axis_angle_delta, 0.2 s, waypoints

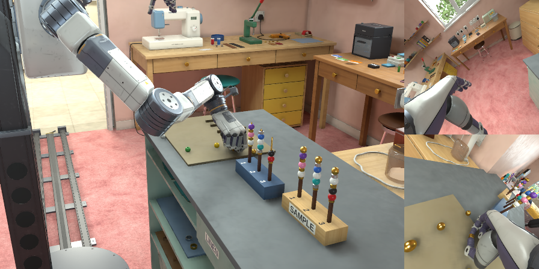R 540 -266 6, 0 0 -100, 38 -93 0, 0, tips 18 35 106, 19 54 108, 7 44 64, -10 42 57, -22 41 52. L 500 375 385, 0 0 -100, -96 -29 0, 96, tips 15 12 123, 21 -106 124, 4 -106 125, -13 -107 122, -28 -104 102. Base. Camera -22 -1452 591, 33 87 -37, 93 -36 0

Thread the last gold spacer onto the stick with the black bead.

right position: 0.0 0.0 -0.2; rotation: -0.15 -0.70 0.70 0.1; thumb: 0.0 -0.1 0.0; index: 0.0 0.1 0.0; middle: 0.0 0.0 0.1; ring: 0.0 0.0 0.0; little: 0.1 0.0 0.0
left position: 0.0 0.0 0.0
base: 0.0 0.0 0.0
